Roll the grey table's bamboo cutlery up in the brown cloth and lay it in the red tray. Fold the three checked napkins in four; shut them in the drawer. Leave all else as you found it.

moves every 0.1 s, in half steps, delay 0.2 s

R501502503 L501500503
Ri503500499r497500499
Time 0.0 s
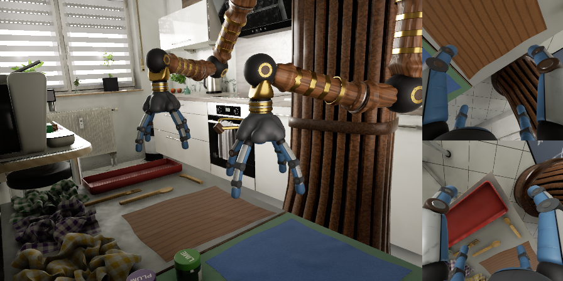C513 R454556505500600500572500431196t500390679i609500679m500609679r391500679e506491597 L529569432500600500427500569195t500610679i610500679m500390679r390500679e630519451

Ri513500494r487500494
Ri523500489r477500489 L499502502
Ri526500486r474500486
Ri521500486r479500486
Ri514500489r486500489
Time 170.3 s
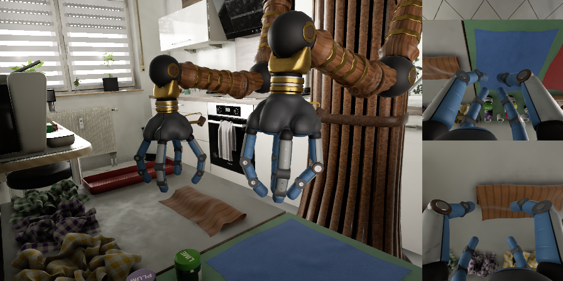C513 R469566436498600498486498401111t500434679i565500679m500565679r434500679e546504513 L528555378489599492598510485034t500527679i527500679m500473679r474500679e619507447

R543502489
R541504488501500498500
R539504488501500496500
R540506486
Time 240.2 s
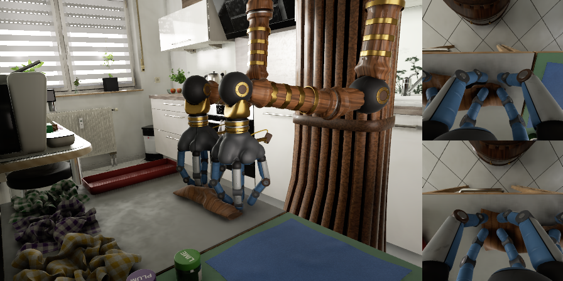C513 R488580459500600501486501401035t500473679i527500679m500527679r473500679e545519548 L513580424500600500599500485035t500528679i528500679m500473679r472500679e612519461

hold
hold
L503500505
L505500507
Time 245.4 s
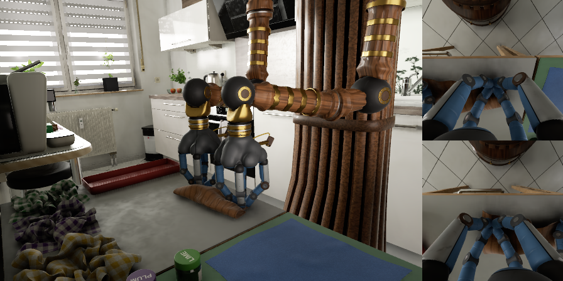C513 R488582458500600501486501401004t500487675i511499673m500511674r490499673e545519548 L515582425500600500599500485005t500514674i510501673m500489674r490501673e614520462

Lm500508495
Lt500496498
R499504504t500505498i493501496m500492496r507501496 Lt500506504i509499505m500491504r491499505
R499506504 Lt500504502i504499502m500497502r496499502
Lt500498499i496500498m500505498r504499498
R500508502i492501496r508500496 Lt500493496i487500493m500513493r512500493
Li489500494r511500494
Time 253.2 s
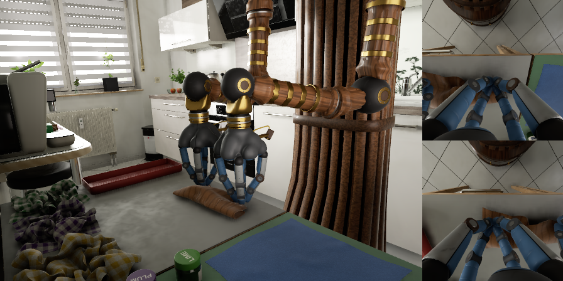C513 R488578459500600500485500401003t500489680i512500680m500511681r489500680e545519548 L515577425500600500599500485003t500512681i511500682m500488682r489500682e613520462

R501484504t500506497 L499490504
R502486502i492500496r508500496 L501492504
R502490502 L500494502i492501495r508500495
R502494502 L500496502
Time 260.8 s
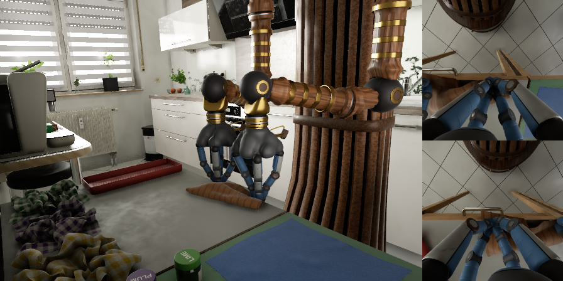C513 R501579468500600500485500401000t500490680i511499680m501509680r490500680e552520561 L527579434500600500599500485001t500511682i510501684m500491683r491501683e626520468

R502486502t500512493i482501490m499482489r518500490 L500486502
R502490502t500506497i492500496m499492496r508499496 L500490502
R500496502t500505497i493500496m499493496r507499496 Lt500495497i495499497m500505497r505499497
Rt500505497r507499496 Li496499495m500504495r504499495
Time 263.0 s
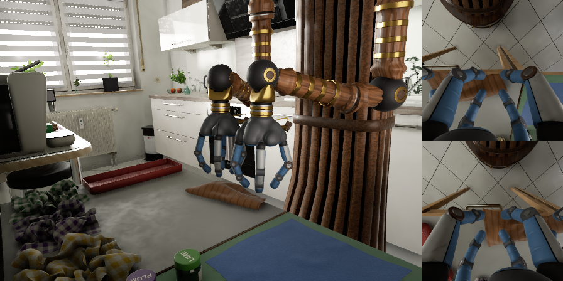C513 R503572469494600496486495401058t500460679i542500679m500538679r459500679e555520566 L528572435494600495599505485058t500540679i539499680m500462680r461499680e631520471

R514498513489500514500i499500500 L514498511489500514500
R511500515489500514500m500499500 L514500509489498514500t500499500i499501500r501501500
R513502515489500512500r501500500 L516500510491498514500
R514502513491500512500t500501500 L516502512491500514500
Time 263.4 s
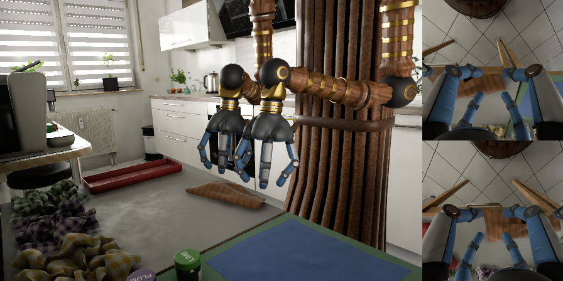C513 R505571472484598488486486402070t500455679i545500679m500545679r455500679e559519576 L531571436484598488598514484069t500545679i545500679m500456679r455500679e642519476

R514506513491500514500 L516506512489500514500
R515508515489500514500 L516508512489500514500
R515510517489500514500 L516508512489500514500
R513512515489500514500 L516510512489500514500
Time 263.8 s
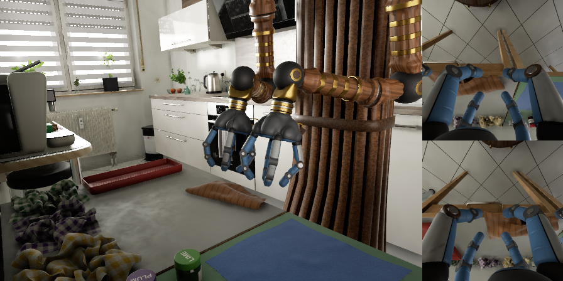C513 R508571474474595481488477403069t500456679i544500679m500544679r456500679e563517586 L534571438474595481596523483068t500543679i544500679m500456679r456500679e653516481

R514514513489500514500 L514512511489500514500
R514514513489500514500 L514514511491500512500
R512516513491500512500 L514514509491500512500
R510518512491500512500 L512514509489500514500
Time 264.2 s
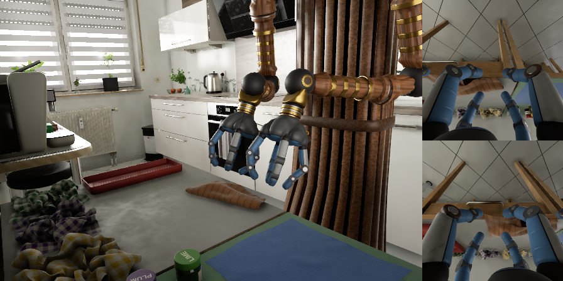C513 R510573476464589473491468406068t500456679i544500679m500544679r456500679e567514597 L537573439464589473593532481068t500543679i544500679m500456679r456500679e664512485

R506518509489500514500 L510516508489500514500
R507520508489500514500 L509518506489500514500
R505522505489500514500 L509520506489500514500
R505528505489500514500 L507524504489500514500
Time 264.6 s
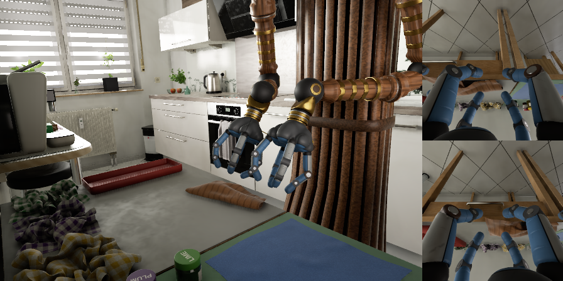C513 R512577478455583467495461408068t500456679i544500679m500544679r456500679e569511604 L539575441456583467589539478068t500543679i544500679m500456679r456500679e673508488

R503530505489500512500 L505526503491500512500
R503528505492500510500 L505524505491500512500
R503524505494500509500 L505522505494500511500
R502520502494498507500 L503516505494500507500
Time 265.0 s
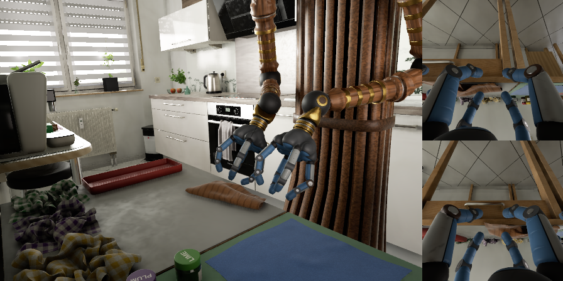C513 R512582478447575461499453412068t500456679i544500679m500544679r456500679e571509608 L540580441448576461585546475068t500543679i544500679m500456679r456500679e678505491

R502514502497498505500 L501510504
L501506504500500502500
hold
hold
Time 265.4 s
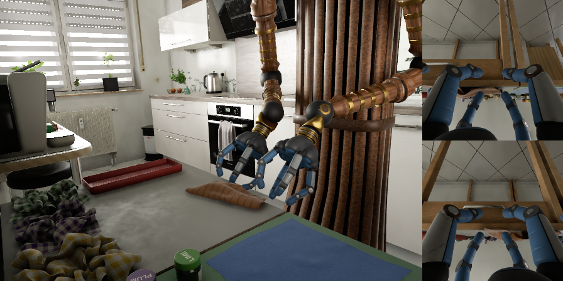C513 R513586479443571458502450413068t500456679i544500679m500544679r456500679e572509609 L541583441444571458583550473068t500543679i544500679m500456679r456500679e679503494

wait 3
R500502502
R498502502
hold
hold
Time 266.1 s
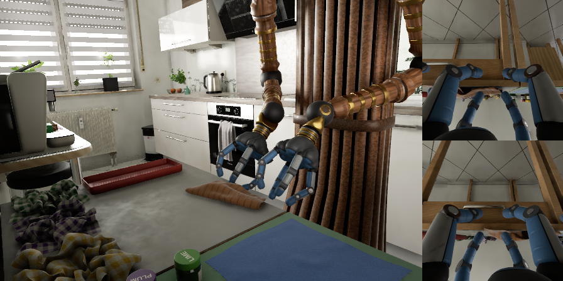C513 R513586479443571458502450413068t500456679i544500679m500544679r456500679e572509609 L541583441443571458582550473068t500543679i544500679m500456679r456500679e679503494

hold
R496502499
R491502494
R484502490
R478502487
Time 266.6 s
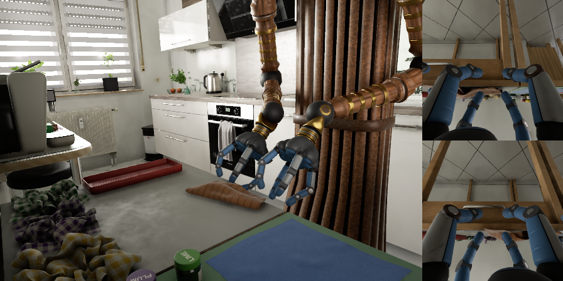C513 R512586478443571458502450413068t500456679i544500679m500544679r456500679e572509608 L541583441443571458582550473068t500543679i544500679m500456679r456500679e679503494

R473502482
R470500479e477518464
R471500482
R477502485
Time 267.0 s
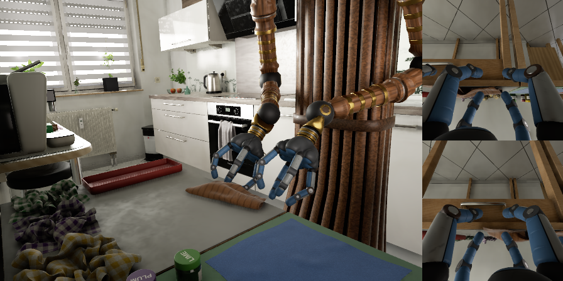C513 R507586474443571458502450413068t500456679i544500679m500544679r456500679e570511604 L541583441443571458582550473068t500543679i544500679m500456679r456500679e679503494

R484502488
R489502494
R494500499
R498500502
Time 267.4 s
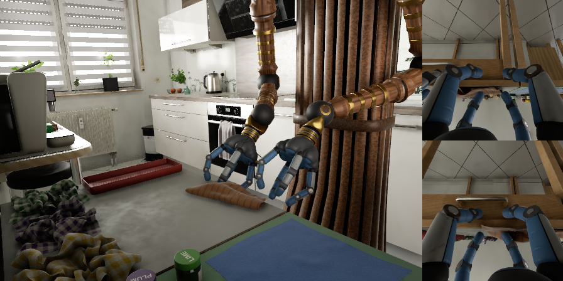C513 R502586470443571458502450413068t500456679i544500679m500544679r456500679e568513600 L541583441443571458582550473068t500543679i544500679m500456679r456500679e679503495

hold
hold
R502500502t500502500i497500500m500497500r503500500
R502498502i495500499m500496499r504500499
R503496503i498500500m500498500r502500500
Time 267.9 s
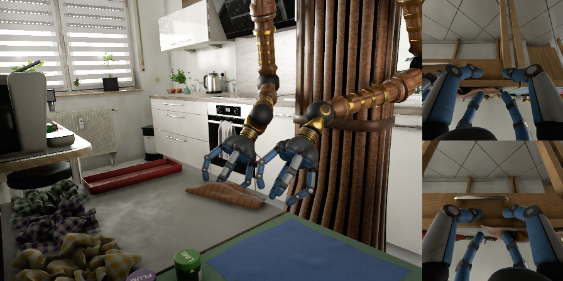C513 R501586470443571458502450413068t500456679i544500679m500544679r456500679e567513600 L541583441443571458582550473068t500543679i544500679m500456679r456500679e679503495

R503494505t500504500i495500500m500496500r505500500
R503492505t500504500m500496500
R503490505t500504500i495500500m500496500r505500500
R503490503t500504500i495500500m500496500r505500500
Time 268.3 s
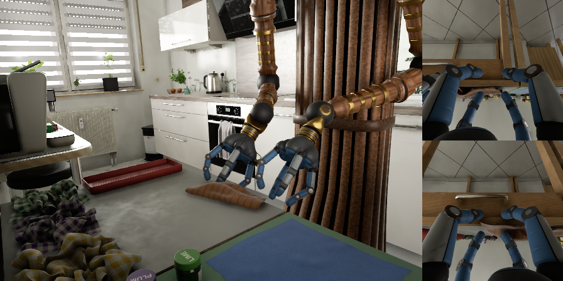C513 R501585470443571458502450413060t500460679i539500679m500540679r460500679e568513600 L541583441443571458582550473068t500543679i544500679m500456679r456500679e679503495

R503490505t500504500i495500500m500496500r505500500
R503490505t500504500i495500500m500496500r505500500
R503490505t500504500i495500500m500496500r505500500
R503492505t500504500i495500500m500496500r505500500
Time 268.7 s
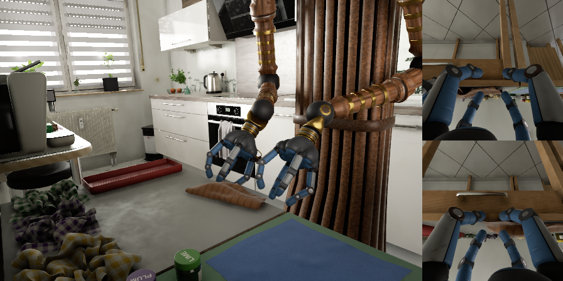C513 R502582471443571458502450413050t500465679i534500679m500535679r466500679e568513601 L541583441443571458582550473068t500543679i544500679m500456679r456500679e679503495

R503494505t500504500i495500500m500495500r505500500
R503496503t500504500i495500500m500495500r505500500
R503496503t500504500m500495500r504500500
Rt500502500i499500499m500498500r501500499
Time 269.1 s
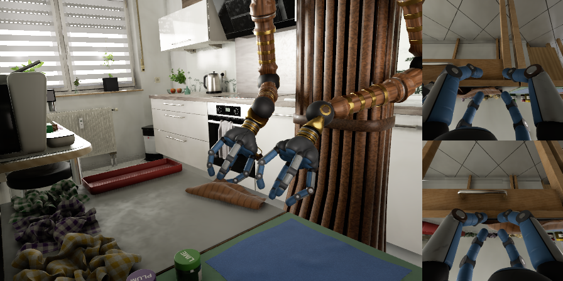C513 R503580471443571458502450413039t500471679i527500679m500529679r473500679e568512602 L541583441443571458582550473068t500543679i544500679m500456679r456500679e679503495

Rt500504498i492500496m500493497r508500496
Rt500509496i485500493m500487494r514500493
Rt500511495i482500492m500483492r517500492
Ri488500494m500488494
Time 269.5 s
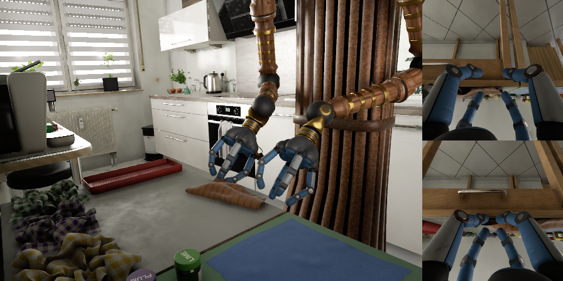C513 R503579471443571458502450413029t500475677i522500677m500524677r478500677e568512602 L541583441443571458582550473068t500543679i544500679m500456679r456500679e679503494

Ri494500497m500494497
Rt500500501i499501500m500499500r501500501
Ri500501501r500500501
Rt500503499i496501498m500496498r504500498
R500502502t500504498i494501497m500494497r506500497
Rt500504498i494501497m500494497
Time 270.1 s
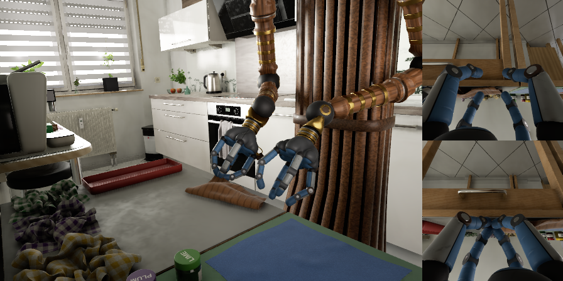C513 R503579471443571458502450413011t500483675i511499673m500514673r489500673e568512602 L541583441443571458582550473068t500543679i544500679m500456679r456500679e679503495

Rm501494497
R499504504t500504498i494501497m501494497
Rr506500497
hold
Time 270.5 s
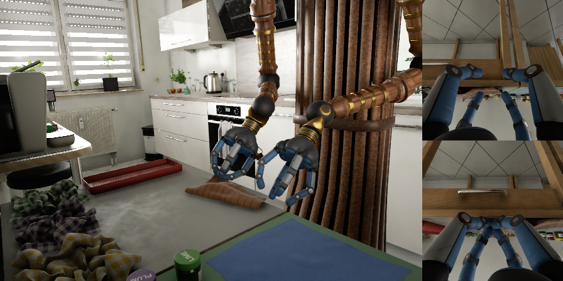C513 R503579471443571458502450413009t500484675i509499673m499513673r490500672e568512602 L541583441443571458582550473068t500543679i544500679m500456679r456500679e679503495

hold
Rm501494497
R500504502
Rt500504498
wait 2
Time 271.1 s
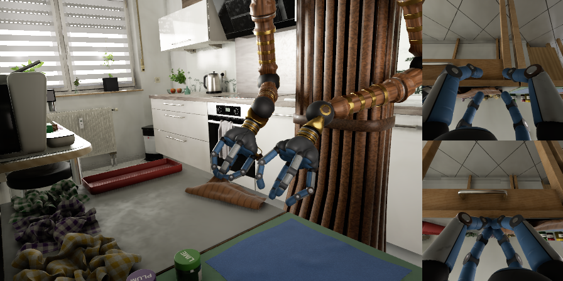C513 R502580471443571458502450413009t500485675i509499673m499513673r490501673e568512602 L541583441443571458582550473068t500543679i544500679m500456679r456500679e679503495

R502498502m501493497
R503494505
R505490505i494501497
R505486505r507499497
R505482507t500505498m501493496
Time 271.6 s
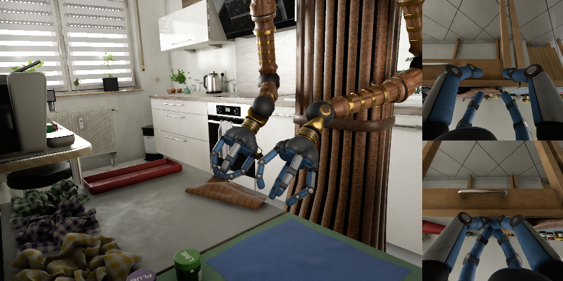C513 R503579471443571458502450413008t500485675i509499673m499512674r490500673e568512602 L541583441443571458582550473068t500543679i544500679m500456679r456500679e679503495

R507480508
R507480508i494501497
R507480508t500506497m500493496r508500496
R507480508i494502497
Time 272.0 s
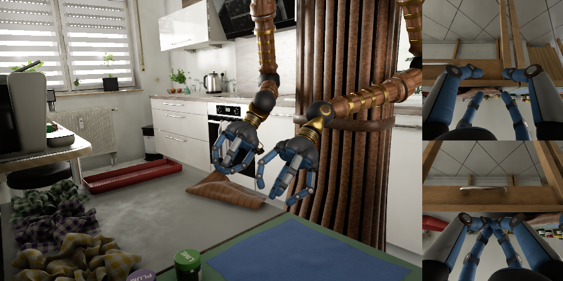C513 R504574472443571458502450413008t500484675i508498673m500512674r490500674e569511604 L541583441443571458582550473068t500543679i544500679m500456679r456500679e679503495

R507480508
R505482507m500492495
R505484507i493502496
R503490505
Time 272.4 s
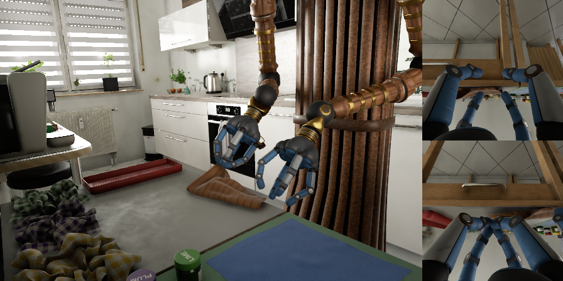C513 R505570473443571458502450413008t500485675i508498673m500512674r490501674e570511606 L541583441443571458582550473068t500543679i544500679m500456679r456500679e679503494

R502492502
R502496502t500506497
hold
Rm500491495r509499495
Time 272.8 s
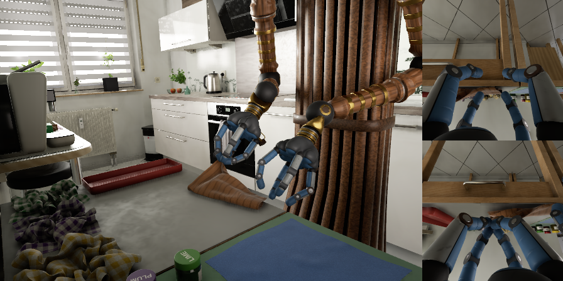C513 R506567474443571458502450413008t500485675i507498673m500512674r490501674e570510607 L541583441443571458582550473068t500543679i544500679m500456679r456500679e679503494

hold
hold
R501500504
R503496507
R503490507
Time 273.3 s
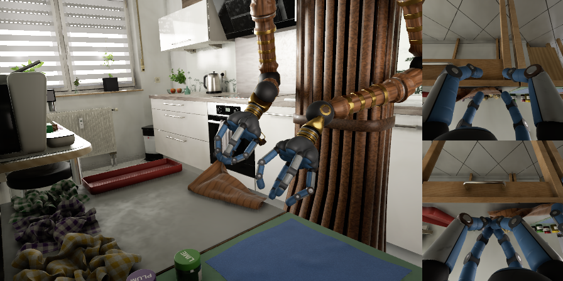C513 R506567474443571458502450413008t500485676i507498673m500513674r490501674e570510607 L541583441443571458582550473068t500543679i544500679m500456679r456500679e679503494

R503488507
R504486509
R506484511
R506482511
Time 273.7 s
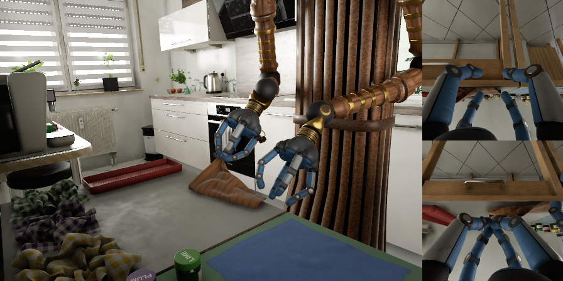C513 R506565475443571458502450413008t500485676i507498673m500513674r490501674e570510608 L541583441443571458582550473068t500543679i544500679m500456679r456500679e679503494

R504482509e489504494
R503484507
R503486507
R503490507
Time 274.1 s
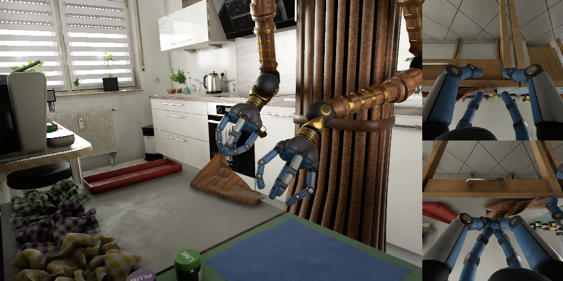C513 R507560477443571458502450413008t500485676i507498673m500513674r490501674e570509610 L541583441443571458582550473068t500543679i544500679m500456679r456500679e679503494

R503494507
hold
hold
hold
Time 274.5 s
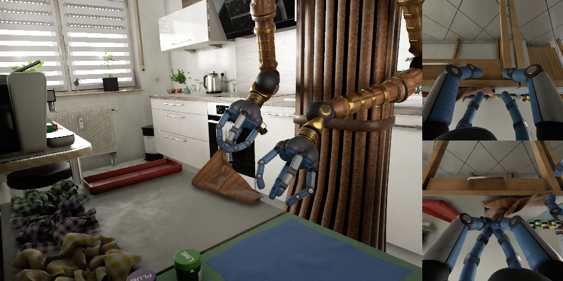C513 R508558477443571458502450413008t500485676i507498673m500513674r490501674e570508611 L541583441443571458582550473068t500543679i544500679m500456679r456500679e679503494

L497502505t500506500i505500500m500495500r495500500
L490500508t500510500i510500500m500491500r490500500
L485500511498500500500
L481500514
L476500515
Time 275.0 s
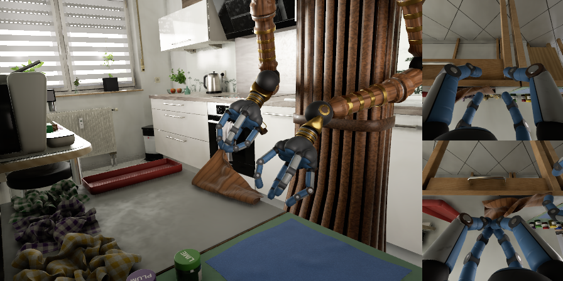C513 R508558477443571458502450413008t500485676i507498673m500513674r490501674e570508611 L540583442443571458582550473078t500549679i548500679m500452679r452500679e678503495

L475500513
L476500507
L479498502
L480500496
